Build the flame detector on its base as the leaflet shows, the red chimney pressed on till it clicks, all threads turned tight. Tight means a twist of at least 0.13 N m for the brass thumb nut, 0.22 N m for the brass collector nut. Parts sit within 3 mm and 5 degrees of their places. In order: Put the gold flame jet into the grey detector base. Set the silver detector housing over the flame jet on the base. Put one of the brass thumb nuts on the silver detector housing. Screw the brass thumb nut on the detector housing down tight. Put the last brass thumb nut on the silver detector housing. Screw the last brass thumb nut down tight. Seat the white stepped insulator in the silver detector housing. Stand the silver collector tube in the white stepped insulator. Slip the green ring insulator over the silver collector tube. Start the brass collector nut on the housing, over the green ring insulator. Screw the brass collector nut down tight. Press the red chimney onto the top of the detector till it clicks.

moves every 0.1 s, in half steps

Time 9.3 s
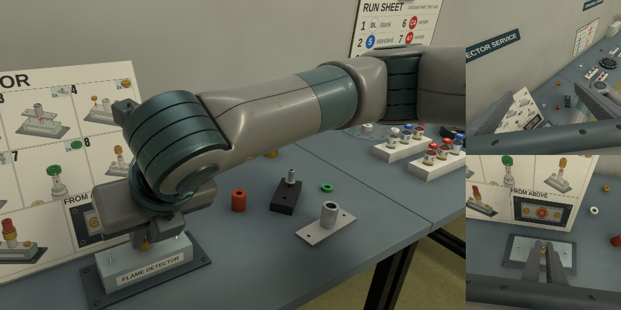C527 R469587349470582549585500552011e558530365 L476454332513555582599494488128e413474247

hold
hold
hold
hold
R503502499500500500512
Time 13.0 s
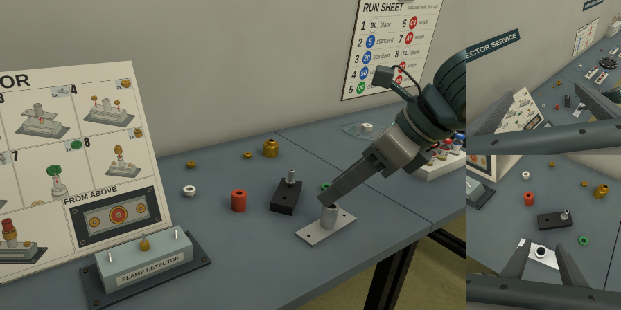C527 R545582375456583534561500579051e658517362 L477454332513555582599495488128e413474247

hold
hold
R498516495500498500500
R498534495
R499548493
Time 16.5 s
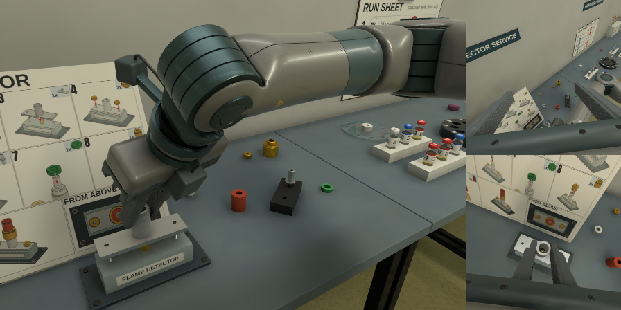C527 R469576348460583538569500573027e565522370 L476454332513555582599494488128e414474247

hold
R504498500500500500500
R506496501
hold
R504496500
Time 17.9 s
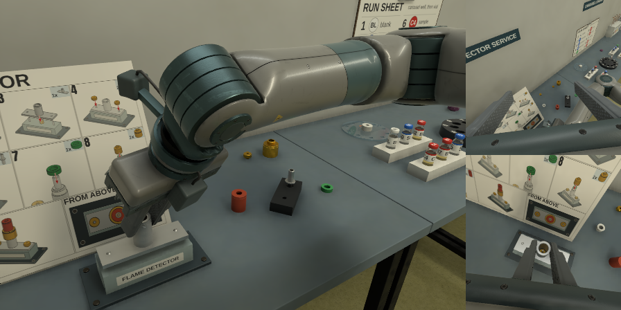C527 R469580348460583538569500573027e566525370 L476454332513555582599494488128e414474247

R503516499
hold
hold
hold
hold
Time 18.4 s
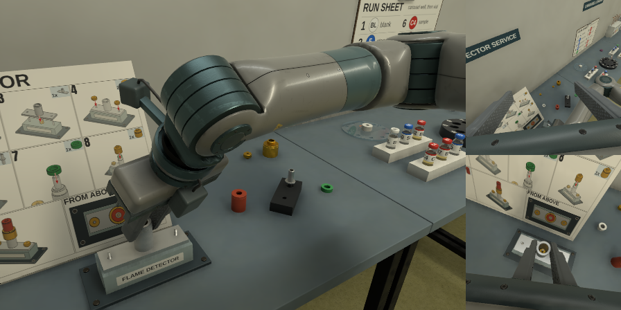C527 R469582348460583538569500573027e566526370 L476454332513555582599494488128e414474247

R503500499500498500511
hold
R503500499
R503498499500500500500
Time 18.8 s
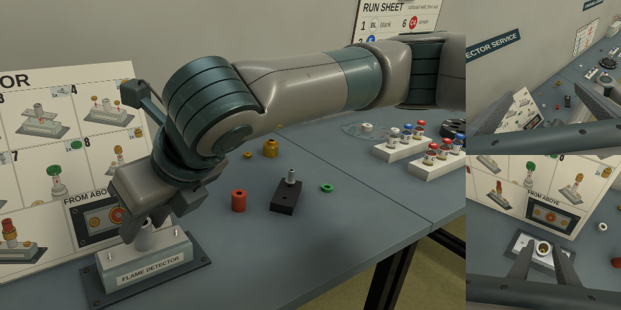C527 R469582348460583538568500573038e567526370 L476454332513555582599494488128e414474247

R501488498
R501472498
R503440499
R505404503e498434508
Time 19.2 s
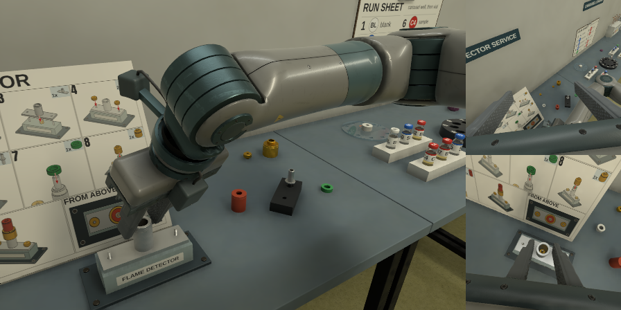C527 R469578348460583537568500573038e566524370 L476454332513555582599494488128e414474247

R512380520502502501500e510422512
R525378543502504501500e530424516
R540416571502506501500e560454523
R553472598503506504500e586490525
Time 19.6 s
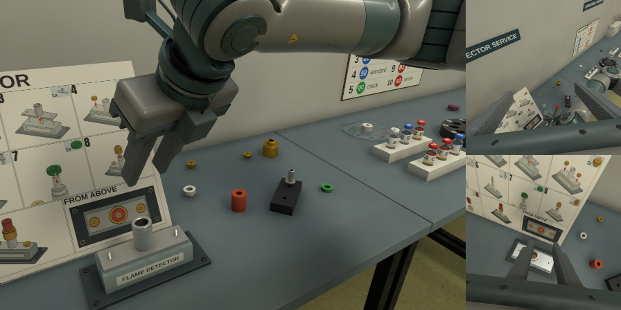C527 R472559354460583539569500572038e571512373 L476454331513555583599494488128e413473247

R554526616504508505506e598522524
R550554628504508505500e594538518
R537564632504508505500e578538511
R524564635504508505500
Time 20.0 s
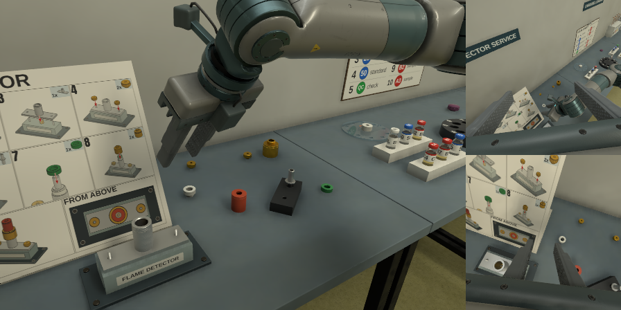C527 R480566375460581542573500569044e587516376 L476454332513555582599494488128e413474247

R511562634505508503500
R500558638505506503500
R493556639505506503500
R488554640504506505500
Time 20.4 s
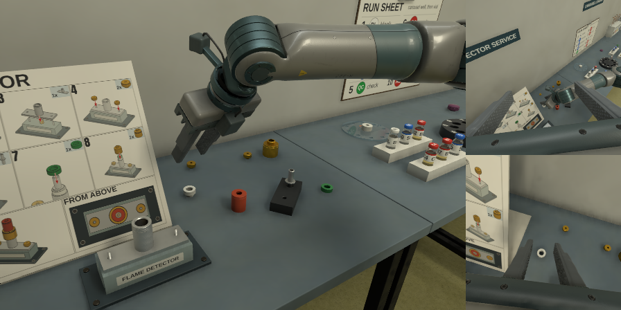C527 R481576399460580546575500566044e592522376 L476454332513555582599495488128e413474247

R484554638504506505500e479526493
R481552635504506505500
R485550612
R489548573
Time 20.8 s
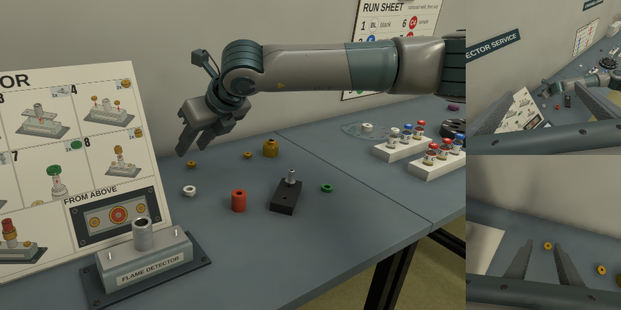C527 R478586422461578548577500563044e588526375 L476454332513555582599495488128e413474247

R494536537504502502500
R496520512
hold
hold
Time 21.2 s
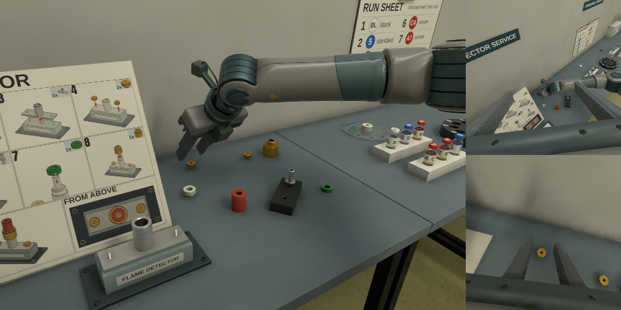C527 R477591427461578549578500563044e586529374 L476454332513555582599495488128e413474247

R499498497
hold
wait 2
R499496497
hold
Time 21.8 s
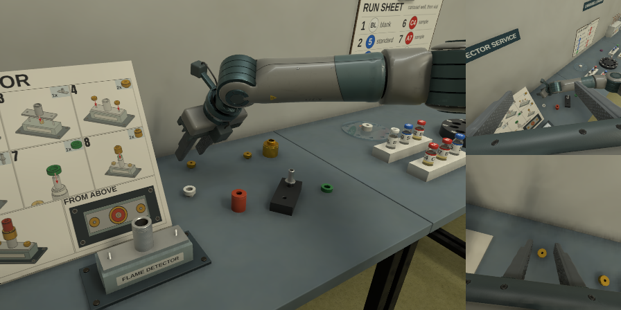C527 R477591427460577549578500563044e586529374 L476454332513555582599495488128e413474247

hold
hold
R504510497
R504522497
R504530497
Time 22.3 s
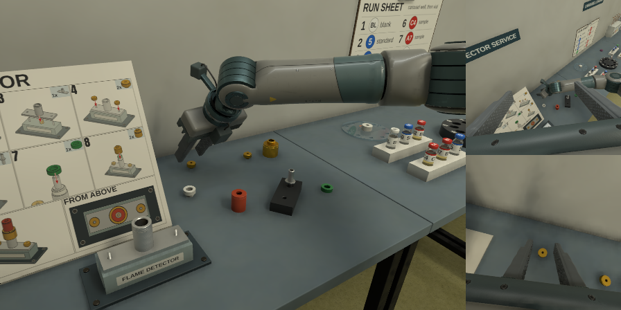C527 R477593427460577549578500563044e586530374 L476454332513555582599495488128e413474247

R503528499
R504520497
R502508496500500500460
R501500498500500500460
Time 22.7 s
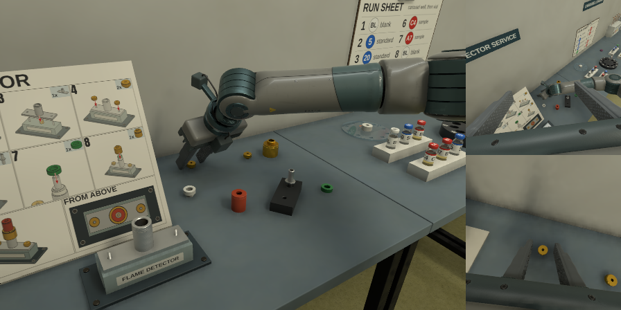C527 R477597427461577549578500563043e586532373 L476454332513555582599494488128e413474247

R501498498500500500460
R501498498500500500482
R501494498
R502478496
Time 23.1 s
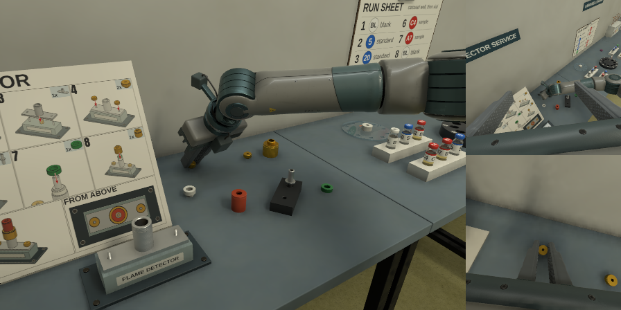C527 R477597427461578549578500563018e586532373 L476454332513555582599495488128e413474247

R502456492
R501426471
R503406443e512452511
R504414403
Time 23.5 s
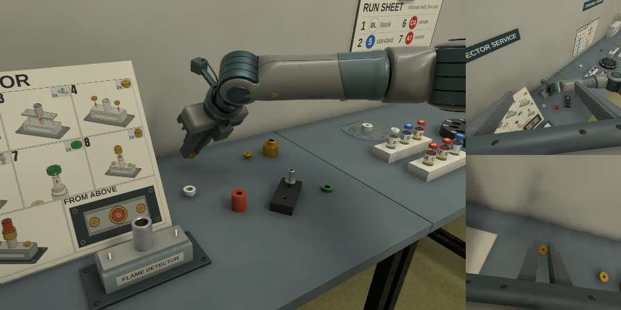C527 R477587423460577549578500563018e588527375 L476454332513555582599494488128e413474247

R506434372
R507458353498498499500
R504468346
R498472343e472496497
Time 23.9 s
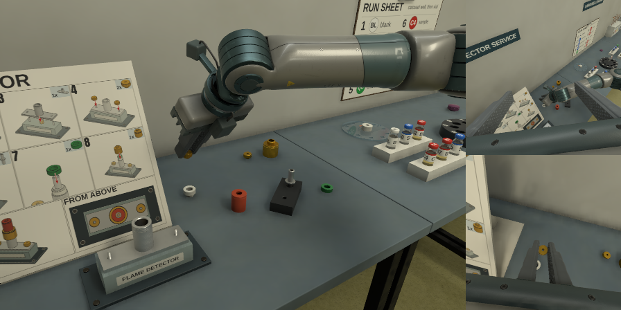C527 R478577401460577549578500563018e590524376 L476454332513555582599494488128e413474247

R490472341e455494495
R480470345e433492490
R469470348e414492484
R454468352
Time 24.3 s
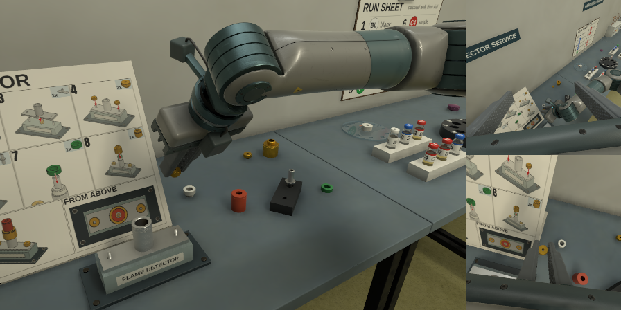C527 R475573375460577549577500563018e581522374 L476454332513555582599495488128e413474247

R442468357500498500500
R431476365
R430492375
R441526401
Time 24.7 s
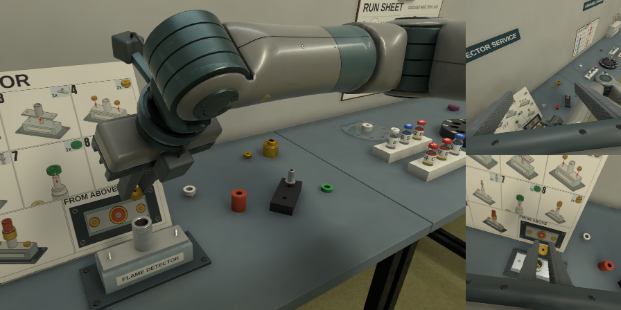C527 R464569351460577549577500564018e560522368 L476454332513555582599494488128e413474247

R457556428e435536461
R477570458
R491562479
R499540493
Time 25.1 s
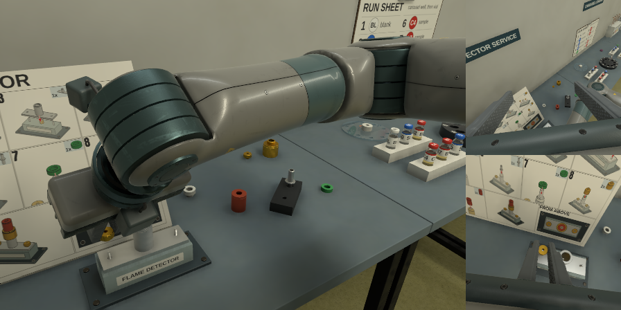C527 R458579342460577549577500564018e551528362 L476454331513555582599494488128e413474247

hold
hold
hold
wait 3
R504498500
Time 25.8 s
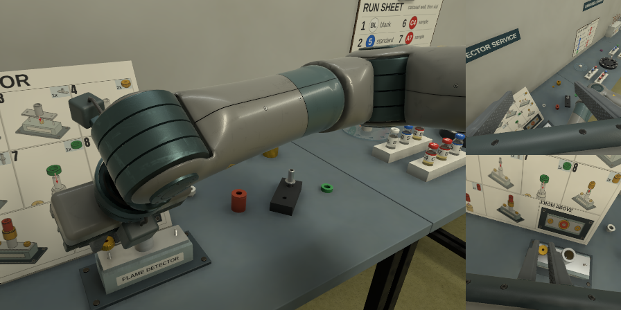C527 R458581342459577549577500564018e552530362 L476454332513555582599494488128e413474247

hold
R504498500
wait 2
R503500499
R503502499
